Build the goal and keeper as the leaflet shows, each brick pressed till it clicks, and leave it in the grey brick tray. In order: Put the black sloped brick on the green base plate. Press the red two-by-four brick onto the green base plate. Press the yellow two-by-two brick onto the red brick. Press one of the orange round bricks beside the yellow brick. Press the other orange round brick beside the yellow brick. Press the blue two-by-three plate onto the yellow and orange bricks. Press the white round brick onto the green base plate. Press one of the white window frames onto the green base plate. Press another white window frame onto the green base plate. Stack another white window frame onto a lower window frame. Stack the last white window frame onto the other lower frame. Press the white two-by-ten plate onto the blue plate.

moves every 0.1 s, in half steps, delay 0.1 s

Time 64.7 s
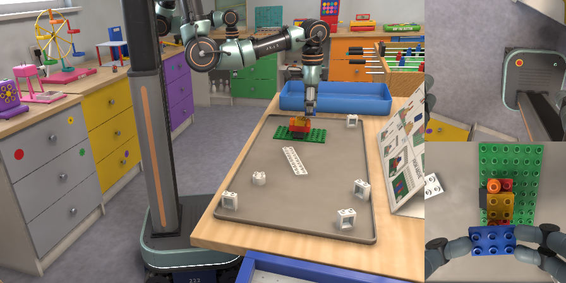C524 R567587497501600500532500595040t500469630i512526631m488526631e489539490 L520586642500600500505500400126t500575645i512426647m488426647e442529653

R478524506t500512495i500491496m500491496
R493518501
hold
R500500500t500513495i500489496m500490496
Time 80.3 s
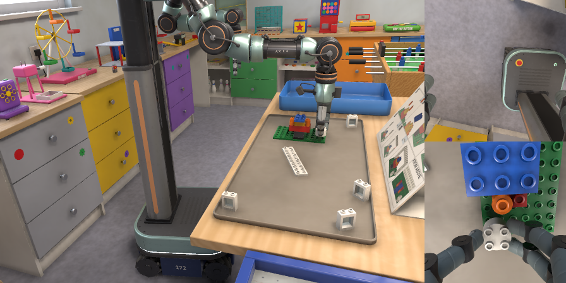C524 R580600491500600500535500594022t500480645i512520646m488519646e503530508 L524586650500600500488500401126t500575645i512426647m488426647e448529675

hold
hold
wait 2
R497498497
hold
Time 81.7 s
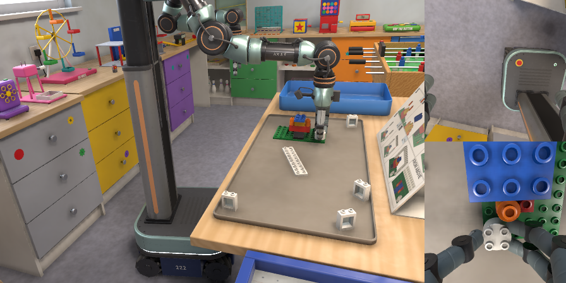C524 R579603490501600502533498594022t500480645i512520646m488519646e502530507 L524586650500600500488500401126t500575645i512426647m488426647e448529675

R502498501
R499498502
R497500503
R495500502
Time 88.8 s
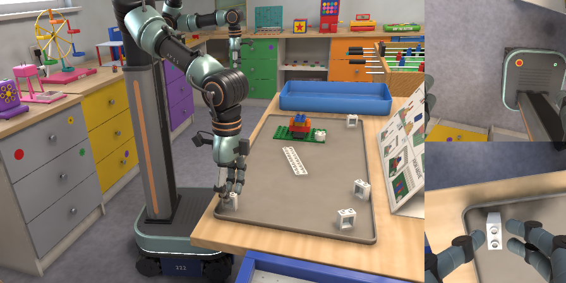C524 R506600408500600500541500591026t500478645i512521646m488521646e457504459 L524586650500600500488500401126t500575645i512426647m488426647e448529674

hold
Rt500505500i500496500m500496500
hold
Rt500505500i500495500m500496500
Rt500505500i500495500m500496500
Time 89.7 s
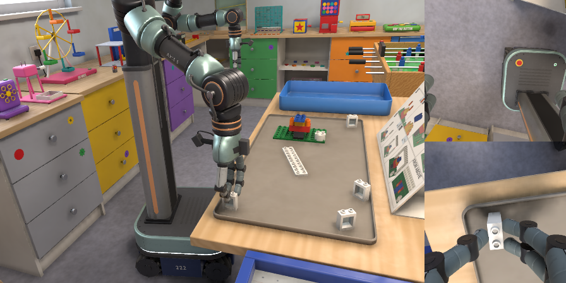C524 R506600408500600500541500591013t500485646i512515647m488516647e457504459 L524586650500600500488500401126t500575645i512426647m488426647e448529674

Rt500513494i500492496m500492497
Rt500520490i500486493m500487494
R503490512500504500500t500521490i500484493m500485494
R511476531500506500500
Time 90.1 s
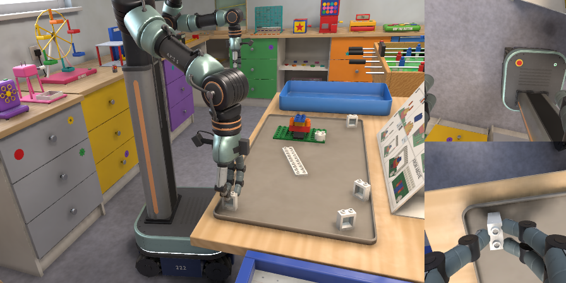C524 R506600409500600500542500591010t500487645i512514646m488515646e457504459 L524586650500600500488500401126t500575645i512426647m488426647e448529674

R522472560500514500500m500485494
R536478592501524498500
R547486614501536498500
R552490623500544500500
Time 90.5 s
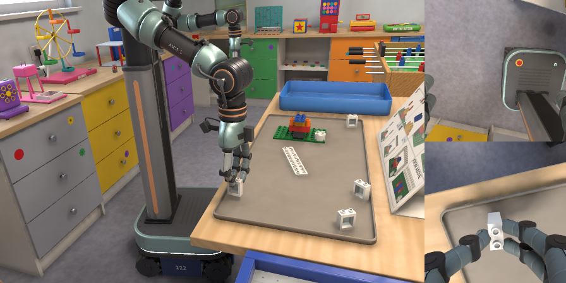C524 R512595423500600500553500585010t500487645i512514646m488515646e451499457 L524586650500600500488500401126t500575645i512426647m488426647e448529674

R552494623500550500500
R553494625500556500500
R553492625501558498500
R551492624501560498500
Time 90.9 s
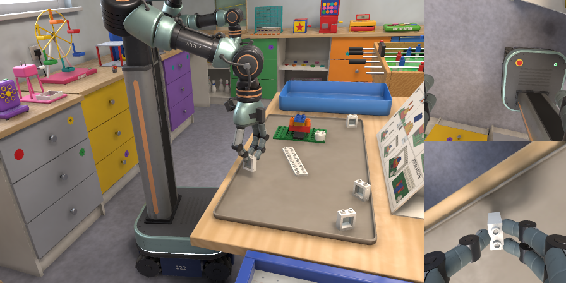C524 R523594449500600499580501560010t500487645i512514646m488515646e450510464 L524586650500600500488500401126t500575645i512426647m488426647e448529674

R552492627503562499500
R552492623502560501500
R554494626502560501500
R553494623500558500500
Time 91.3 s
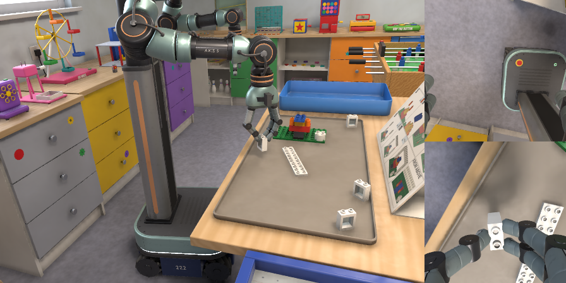C524 R535593475500600500598500520010t500487645i512514646m488515646e457529483 L524586650500600500488500401126t500575645i512426647m488426647e448529674

R551494624500554500500
R552492627500550500500
R549494617500542500500
R545498607500534500500
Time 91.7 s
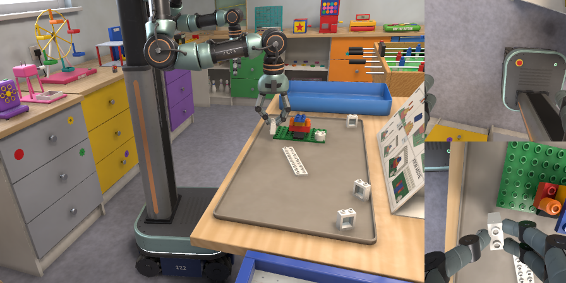C524 R546592501500600500598500482010t500487645i512514646m488515646e468541511 L524586650500600500488500401126t500575645i512426647m488426647e448529674

R534506587500524500500
R522516560500514500500
R510518528500506500500
hold
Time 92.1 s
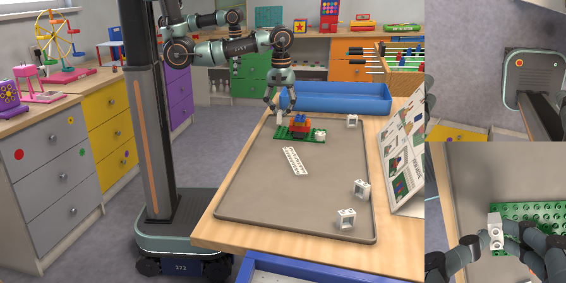C524 R553594517500600500594500466010t500487645i512514646m488515646e474542527 L524586650500600500488500401126t500575645i512426647m488426647e448529674

R498502499
hold
hold
hold
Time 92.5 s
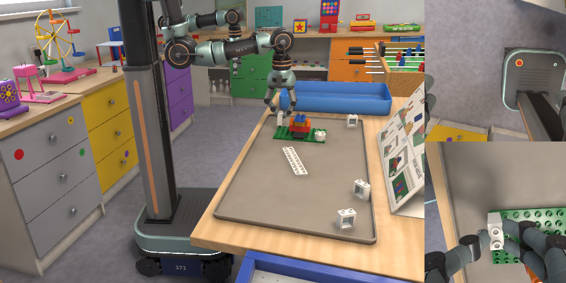C524 R553595518500600500594500466010t500487645i512514646m488515646e474542527 L524586650500600500488500401126t500575645i512426647m488426647e448529674

hold
R497500497
R498500495
hold
hold
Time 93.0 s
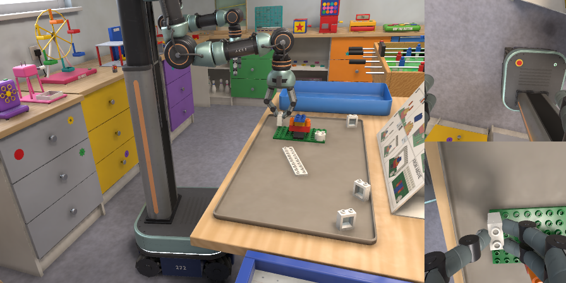C524 R553595517500600500594500466010t500487645i512514646m488515646e474542526 L524586650500600500488500401126t500575645i512426647m488426647e448529674

hold
R495504502498506495500
R495510502496510489500
R493510501
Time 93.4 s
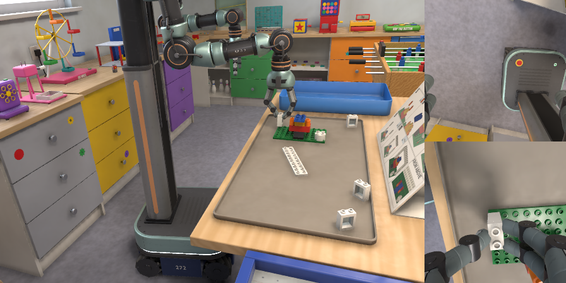C524 R553596517503600499593497463010t500487645i512514646m488515646e472542528 L524586650500600500488500401126t500575645i512426647m488426647e448529674

R497506501
R500504500
hold
R500500500
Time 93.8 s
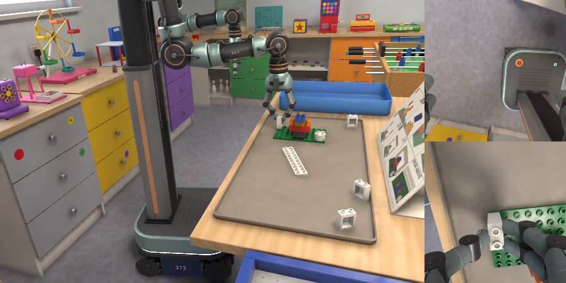C524 R553597517504600498592496462010t500487645i512514646m488515646e471542528 L524586650500600500488500401126t500575645i512426647m488426647e448529674

R499498502t500518491i500484493m500484493
R497498503
R495498502
R494500498
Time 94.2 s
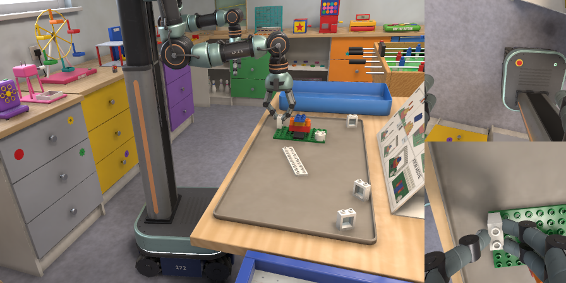C524 R552597518504600498592495462010t500487645i512514646m488514646e471542528 L524586650500600500488500401126t500575645i512426647m488426647e448529674

hold
R497500497
R500500496
R501500498
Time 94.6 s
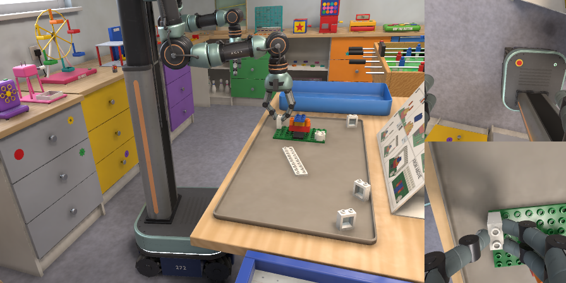C524 R552598517504600498592495462010t500487645i512514646m488514646e471542528 L524586650500600500488500401126t500575645i512426647m488426647e448529674

R502500501
R500500500
R498500499
R497506501
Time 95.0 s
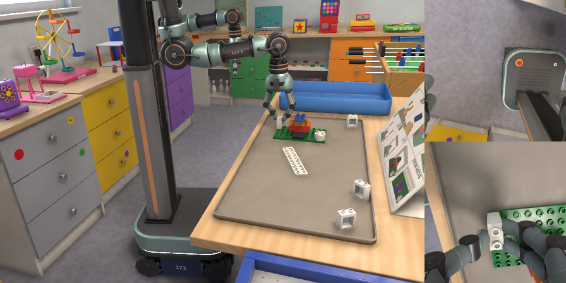C524 R552598517504600498592496462010t500487645i512514646m488514646e471542528 L524586650500600500488500401126t500575645i512426647m488426647e448529674

R498512499
R498514499
R498512499
hold
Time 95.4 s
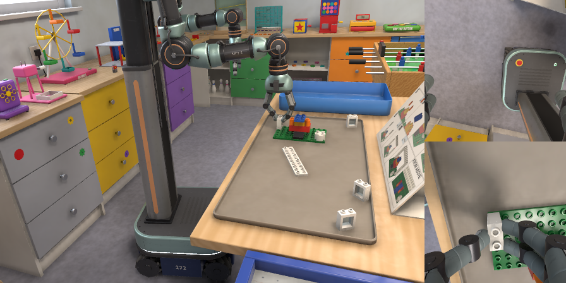C524 R553599517505600498592495462010t500487645i512513646m488514645e471542528 L524586650500600500488500401126t500575645i512426647m488426647e448529674

hold
R498506499t500514494i500488495m500489496
R497500501t500505498i500496499m500496499
R497500501t500499500i500501500m500501500
R497498501t500498500i500502500m500502500
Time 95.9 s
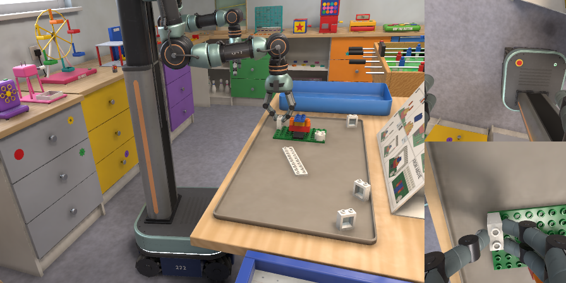C524 R552598517504600498592495462011t500486645i512514646m488515646e471542528 L524586650500600500488500401126t500575645i512426647m488426647e448529674

R497494501t500497500i500503500m500503500
R497490501t500496500i500504500m500504500
R498484499t500493500i500506500m500506500
R498478499m500504500
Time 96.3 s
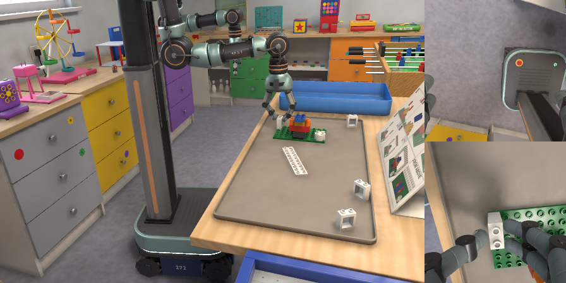C524 R552597518504600498592496462019t500482645i512518646m488519646e471542528 L524586650500600500488500401126t500575645i512426647m488426647e448529674

R500474500
R498470495
R490466472500492500500t500499501m500501501
R481466439500482500500
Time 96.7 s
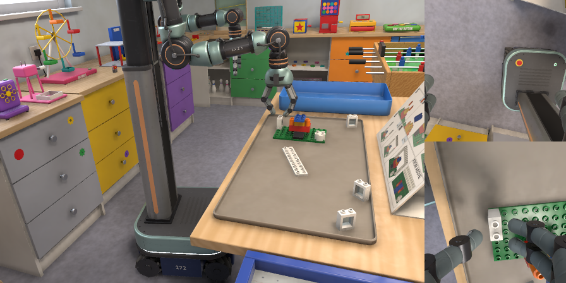C524 R552592517504600498593495463028t500477645i512522646m488522646e471542526 L524586650500600500488500401126t500575645i512426647m488426647e448529674

R471474405500466500500
R465484380499452502500
R462492370501440503500
R461492370501432503500
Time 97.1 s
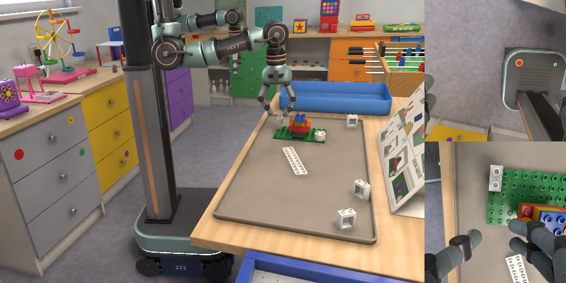C524 R546587496504600499599496489029t500477646i512522646m488523647e464537498 L524586650500600500488500401126t500575645i512426647m488426647e448529675

R460492371499426502500
R462492372499424502500
R462492370499420502500
R462490372499420502500
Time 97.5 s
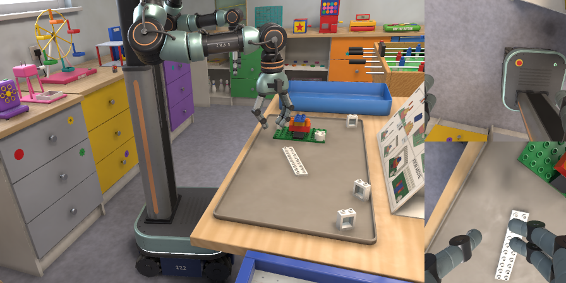C524 R537586466502600501587498548029t500477646i512522646m488523647e457519471 L524586650500600500488500401126t500575645i512426647m488426647e448529675

R460490371499420502500
R462492372497422501500
R462492372498426499500
R463490375498430499500
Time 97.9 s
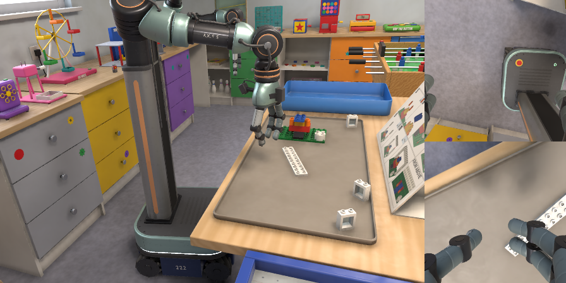C524 R530585442501600501554499584029t500477646i512522646m488523647e456503458 L524586650500600500488500401126t500575645i512426647m488426647e448529675

R464492382497442501500
R467492394497452501500
R475494417497466501500
R482494442498478499500
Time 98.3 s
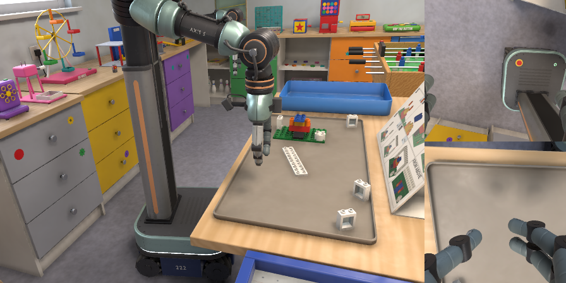C524 R523583417500600501517499598029t500477646i512522646m488523647e459499455 L524586650500600500488500401126t500575645i512426647m488426647e448529675

R490498474498490499500
R495498491
R499498502
hold
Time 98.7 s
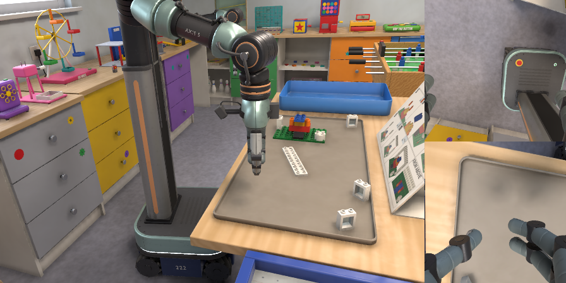C524 R522583411501600500511500599029t500477646i512522646m488523647e460499455 L524586650500600500488500401126t500575645i512426647m488426647e448529674

hold
hold
R498496504
R500496504
hold
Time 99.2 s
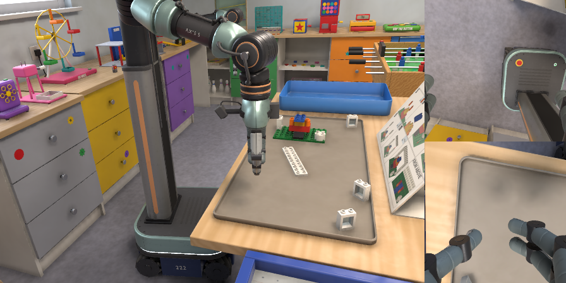C524 R522583412501600500511500599029t500477646i512522646m488523647e460499455 L524586650500600500488500401126t500575645i512426647m488426647e448529674

hold
hold
B500497503
B499486511
B499471523
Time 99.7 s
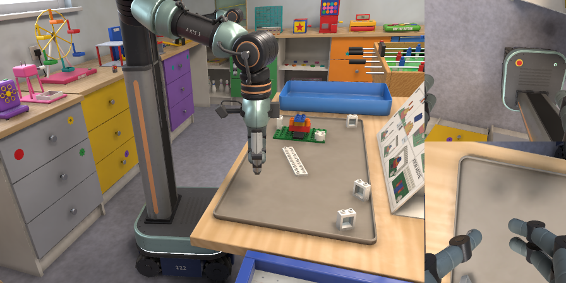C524 R523583412501600500510500599029t500477646i512522646m488523647e461499454 L523586650500600500488500401126t500575645i512426647m488426647e447529673

B499456534
B499447541
B499441546
B499441547
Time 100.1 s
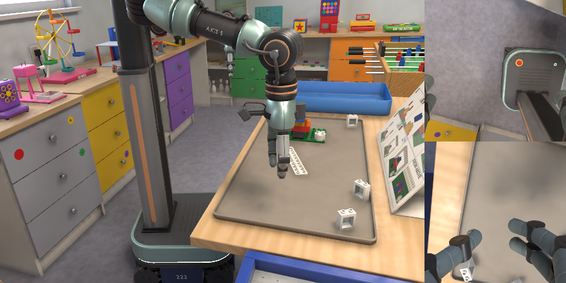C524 R538583401501600500500500600029t500477646i512522646m488523647e474499435 L514586637500600500499500400126t500575645i512426647m488426647e435529650

B499443545
B499451539
B499463530
B499477519
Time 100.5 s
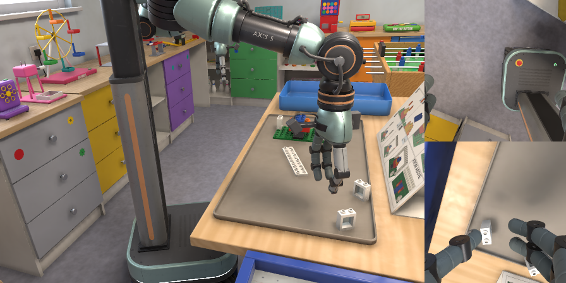C524 R558584389501600500488500599029t500477646i512522646m488523647e489499417 L505586621500600500511500401126t500575645i512426647m488426647e425529627

hold
hold
hold
hold
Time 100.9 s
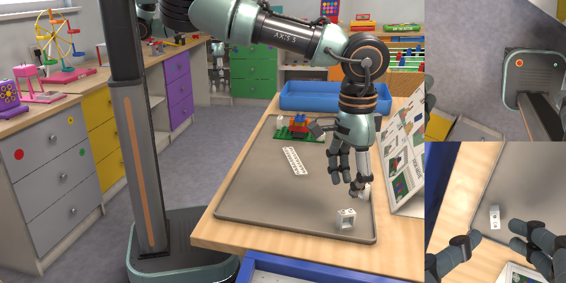C524 R562583389501600500486500599029t500477646i512522646m488523647e490498415 L504586620500600500513500401126t500575645i512426647m488426647e424529625

hold
hold
hold
hold
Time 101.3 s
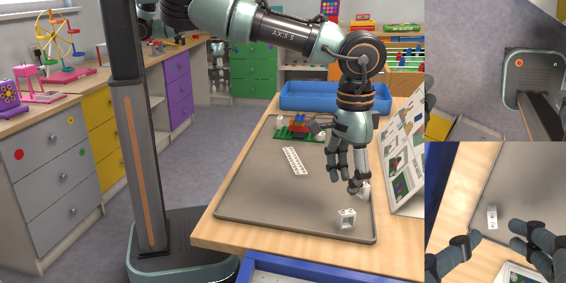C524 R561584388501600500486500599029t500477646i512522646m488523647e491499415 L504586619500600500513500401126t500575645i512426647m488426647e424529624

hold
hold
R503520499
R506544496
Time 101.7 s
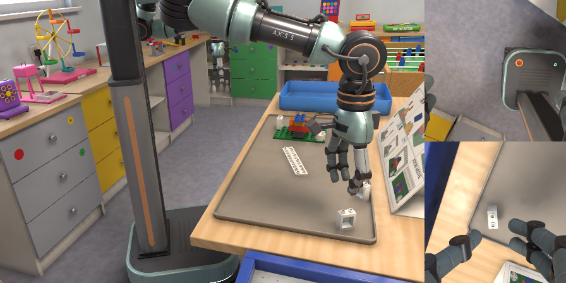C524 R562583388501600500485500599029t500477646i512522646m488523647e491500416 L504586620500600500513500401126t500575645i512426647m488426647e424529624

R507558499
R507558499499498502500
R504550502
R501538503
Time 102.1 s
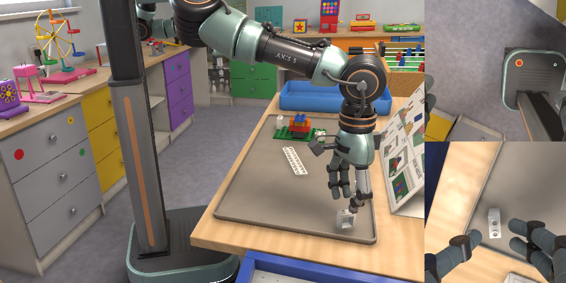C524 R563596388500600501485499599029t500477646i512522646m488523647e499510424 L504586619500600500513500401126t500575645i512426647m488426647e424529624

R497520501
hold
hold
hold
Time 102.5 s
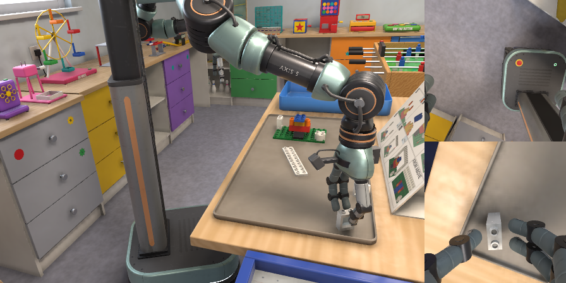C524 R563600388500600500485500599029t500477646i512522646m488523647e500511426 L504586619500600500513500401126t500575645i512426647m488426647e424529624

hold
Rt500505500i500497501m500495500
Rt500506500i500496501m500494500
Rt500506500i500495500m500494500
Rt500506500i500494500m500494500
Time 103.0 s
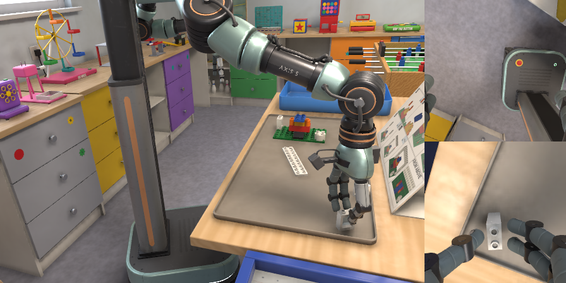C524 R563600388500600500485500599021t500481646i512520647m488519647e500511426 L504586619500600500513500401126t500575645i512426647m488426647e424529624

Rt500506500i500494500m500494500
Rt500506500i500494500m500494500
Rt500504498i500497498m500496498
Rt500512494i500491496m500491496
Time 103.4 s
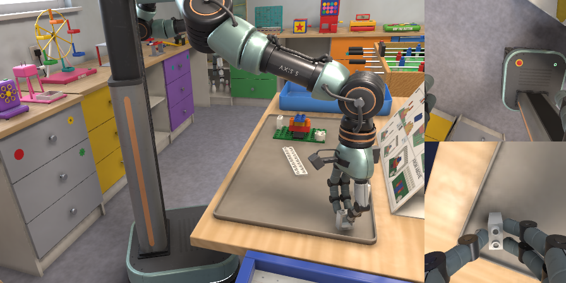C524 R563600388500600500485500599012t500485647i512515648m488514648e500511426 L504586619500600500513500401126t500575645i512426647m488426647e424529624

Rt500520489i500485493m500485493
Rt500522489i500484493m500484493
R500496504i500483493m500483493
R503484519500498500500t500520490
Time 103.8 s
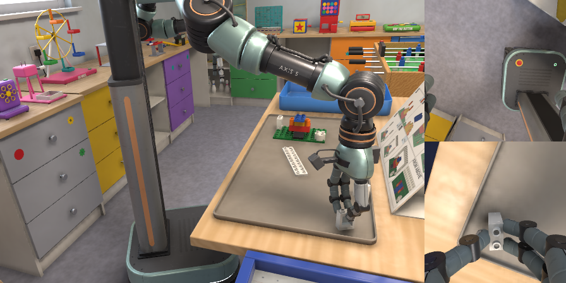C524 R563600388500600500485500599010t500487645i512514646m488514647e500511426 L504586619500600500513500401126t500575645i512426647m488426647e424529624

R505472539500494500500
R511472570500488500500
R516480599500482500500
R521486618500474500500
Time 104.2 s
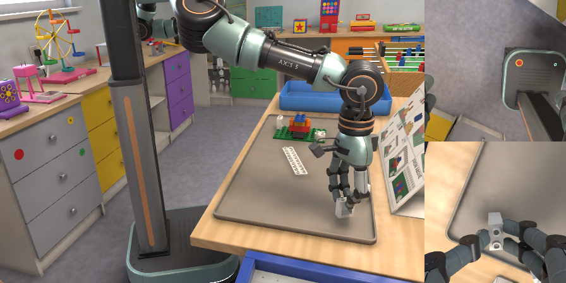C524 R565596399500600500479500598010t500487645i512514646m488514647e494512425 L504586619500600500513500401126t500575645i512426647m488426647e424529624

R522488621500470500500
R523488623502468501500
R523488623502466501500
R523490623501462498500
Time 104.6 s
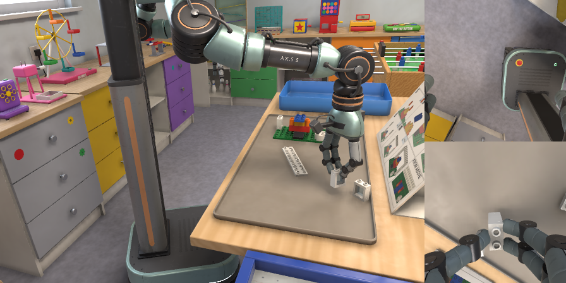C524 R570593424500600500458500591010t500487645i512514646m488514647e493520432 L504586619500600500513500401126t500575645i512426647m488426647e424529624

R523490628501460498500
R523488623500460500500
R523488623502460501500
R524490626502460501500
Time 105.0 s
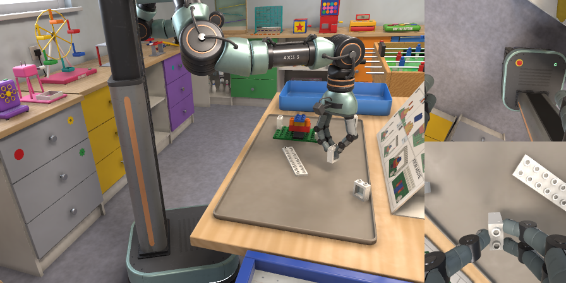C524 R576591450500600500433500575010t500487645i512514646m488514647e497531448 L504586619500600500513500401126t500575645i512426647m488426647e424529624

R524490621500462500500
R523490623500464500500
R522490621500466500500
R521490622500470500500
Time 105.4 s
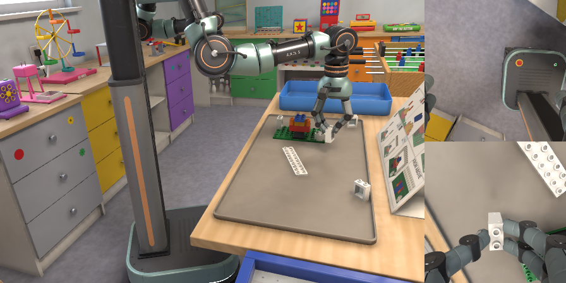C524 R581590476500600500416500554010t500487645i512514646m488514647e503537471 L504586620500600500513500401126t500575645i512426647m488426647e424529624

R521492622500472500500
R519502606500478500500
R517514592501482498500
R508526556
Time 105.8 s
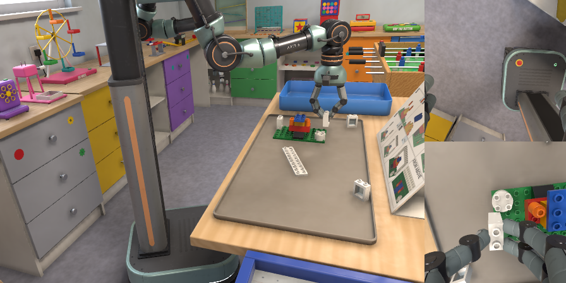C524 R586590500500600500407500537010t500487645i512514646m488514647e508536491 L504586620500600500513500401126t500575645i512426647m488426647e424529624

R503534523500496500500
R499522502
R498508499
hold
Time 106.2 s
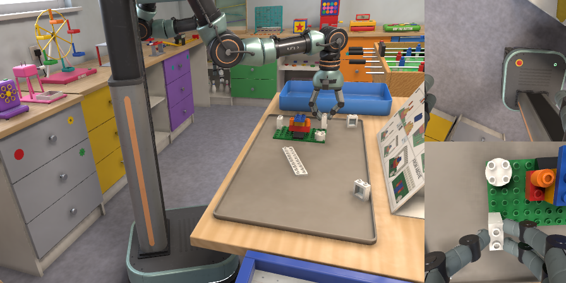C524 R587595506499600500406500534010t500487645i512514646m488514647e508536494 L504586620500600500513500401126t500575645i512426647m488426647e424529624

R498498499
hold
hold
R500498496
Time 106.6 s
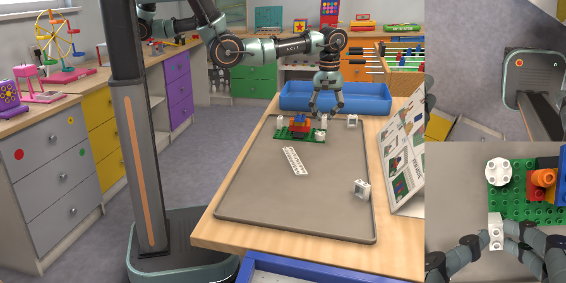C524 R587595506500600500406500534010t500487645i512514646m488514647e508536494 L504586620500600500513500401126t500575645i512426647m488426647e424529624

R498498495t500519491m500482492
hold
hold
hold
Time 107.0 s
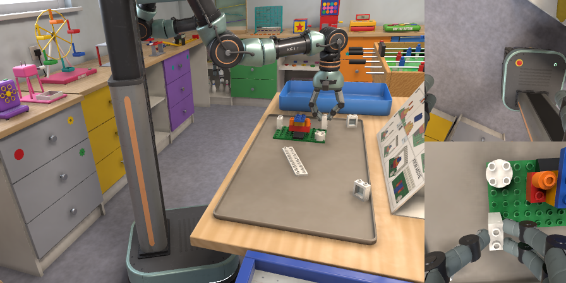C524 R587595505500600500406500534010t500487645i512514646m488514647e508536494 L504586620500600500513500401126t500575645i512426647m488426647e424529624

R501506498503498503500
R502512496506496507500
R502512496506498507500
R499508497
R500502500
